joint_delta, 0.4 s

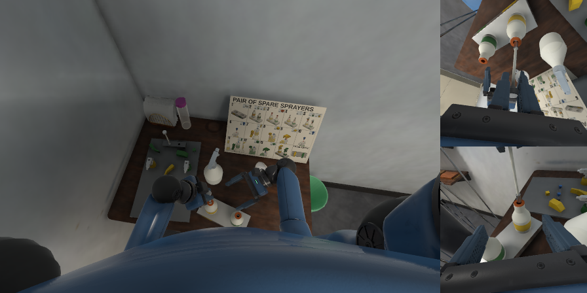R joints 12 -6 82 56 -108 64, 310 -83 169, -26 86 -44, 96 28 -1, 94. L joints -28 -22 130 18 -88 -44, 298 18 261, 14 -43 -89, 97 26 3, 18. Torso joints 843. Base. Camera 94 -6 990, 47 -5 -88, -10 -100 0

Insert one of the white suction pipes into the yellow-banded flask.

L501498485501516494494 B500500500
